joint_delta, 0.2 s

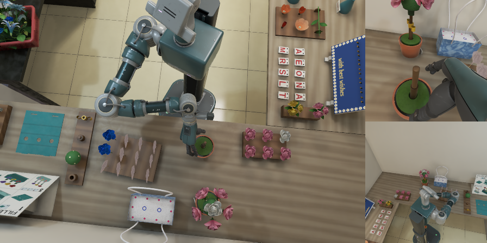R joints 79 2 -94 125 34 -89 125, 328 231 148, -6 44 -90, 99 12 -1, 96, tips 16 -9 124, 23 104 125, 7 104 125, -10 40 66, -21 39 60. Torso joints 693. Base. Camera 495 241 1238, -19 -11 -97, -49 87 0

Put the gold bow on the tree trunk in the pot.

R548535570530595481450479t499515501i500488501m500488500r500500500l501500499
